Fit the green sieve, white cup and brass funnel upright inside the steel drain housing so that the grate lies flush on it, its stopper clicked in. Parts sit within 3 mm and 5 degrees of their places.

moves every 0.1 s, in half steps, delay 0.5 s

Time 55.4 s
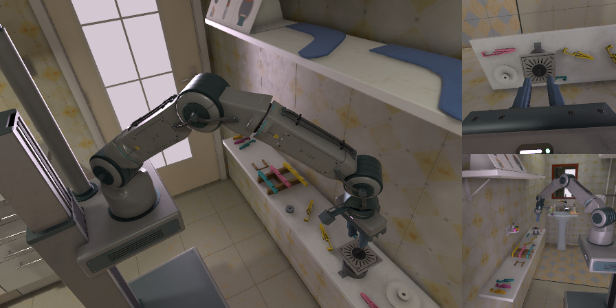C536 R566655359515599506461500592026e481559378

hold
hold
hold
hold
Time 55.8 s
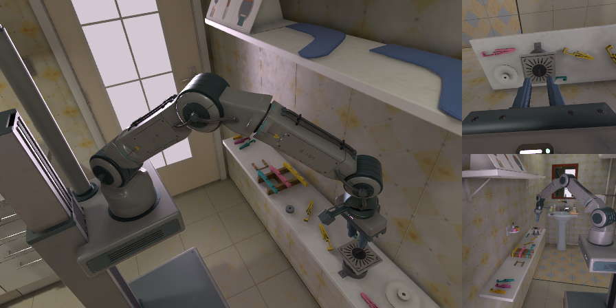C536 R566655359515599506461500592026e481559379

done
